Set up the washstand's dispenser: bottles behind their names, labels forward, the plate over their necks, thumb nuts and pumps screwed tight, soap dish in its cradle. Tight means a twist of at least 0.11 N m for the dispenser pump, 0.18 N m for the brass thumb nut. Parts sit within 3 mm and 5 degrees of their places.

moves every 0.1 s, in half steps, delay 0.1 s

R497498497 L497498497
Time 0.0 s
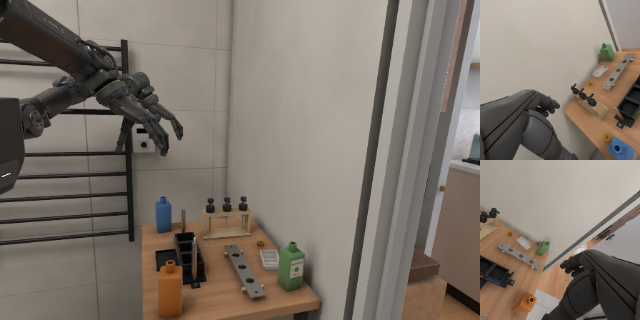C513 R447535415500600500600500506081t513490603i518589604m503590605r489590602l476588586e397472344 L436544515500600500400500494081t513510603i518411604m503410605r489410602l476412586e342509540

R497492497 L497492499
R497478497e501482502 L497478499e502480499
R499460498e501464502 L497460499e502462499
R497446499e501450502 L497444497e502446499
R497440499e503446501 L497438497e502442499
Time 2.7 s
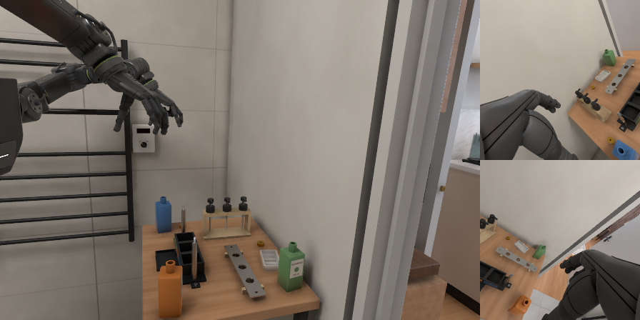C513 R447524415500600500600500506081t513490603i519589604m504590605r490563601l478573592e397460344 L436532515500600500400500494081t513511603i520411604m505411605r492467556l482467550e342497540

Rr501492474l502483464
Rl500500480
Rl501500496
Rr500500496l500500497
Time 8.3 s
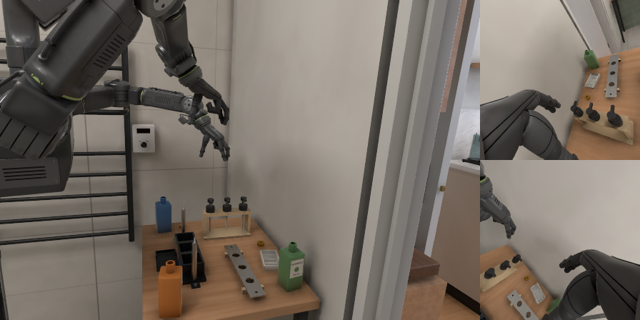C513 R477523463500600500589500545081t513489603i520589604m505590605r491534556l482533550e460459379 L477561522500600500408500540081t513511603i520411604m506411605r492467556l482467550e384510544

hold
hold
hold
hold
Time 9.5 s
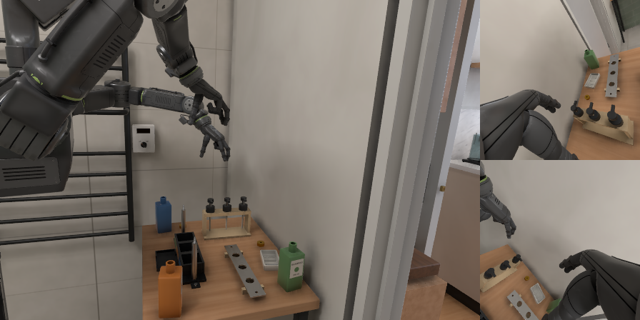C513 R478524464500600500589500546081t513490603i520587605m505589605r491534556l482533550e461460379 L478562522500600500408500540081t513510603i520413605m506411605r492467556l482467550e384510544

R484542432500410500500t500505500i500495500m500495500e550568383 L403530468494548519500t500495500i500505500m500505500
R481550422500396500500t500502500i500498500e551588372 L382542460493558523500t500498500i500502500
R480554418502390499500t500512501i500493501m500494500r500500498l501500498e547602371 L371550458494564527500t500488501i500507500m500506500r500500498l500500498
R479556416503388501500t500504500i500498500m500498500r500500499l501500500 L366562455497564528500t500497500i500501500m500502500r500500499l501500500
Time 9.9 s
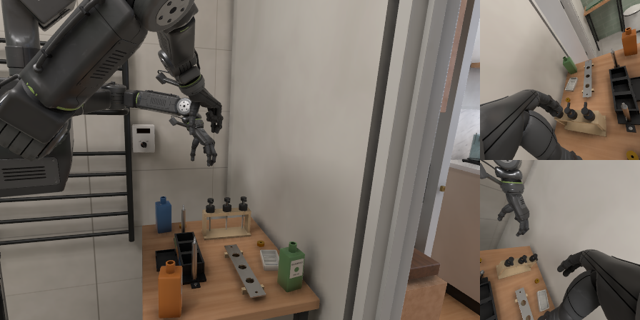C513 R476530455500600499562501578068t513499604i520579605m505580605r491534556l482533550e468468363 L465566519492600498419494558068t513501604i520421605m505420605r492467556l482467550e378513546

R480558418503388501500t500498500i500501500r500500501 L370572456499562528500t500502500i500499500
R482562418500388500500r500500501 L382586460500556525500m500498500r500500501l500500501
R482564420500388500500 L399594468500548521500e492526502
R480568418500388500500 L427590477501534516500
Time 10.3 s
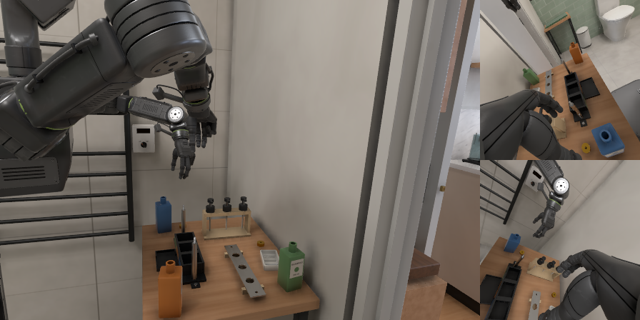C513 R473539442500600499507501600064t513501605i520578606m505578605r492534555l482533550e474486345 L445576512478598502443485581065t513499605i520422606m505422605r492467555l482467550e373517547

R478572419501388502500 L453576484501522510500
R478576419501388502500e508570480 L474550492
R478580419501388502500
R478586419499386503500
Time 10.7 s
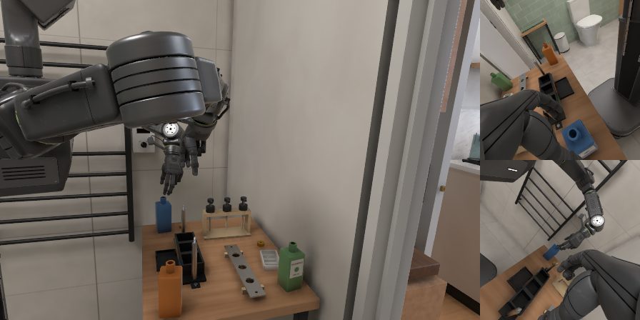C513 R470550430501600500450501587066t513500605i520579606m505578605r492534555l482533550e475501338 L436589510472596507458481589066t513500605i520422606m505421605r492467556l482467550e373520547

R478592419499386503500
R478604419499386503500e520542523
R479616421499388503500e523530531 L499500498
R481630428497400503500e525526538
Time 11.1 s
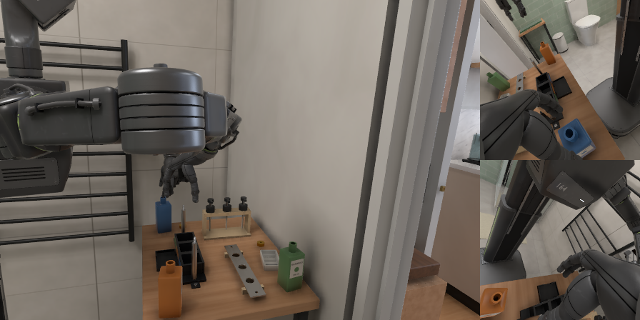C513 R468564418501600501410501544066t513500605i520579606m505578605r492534555l482533550e477509338 L435590509472596507458481589066t513500605i520422606m505421605r492467556l482467550e373521547

R484638438496414501500e526532542
R488624456498438501500e522538541
R491600471498462501500e517534532 Le502500499
R493564485500480500500
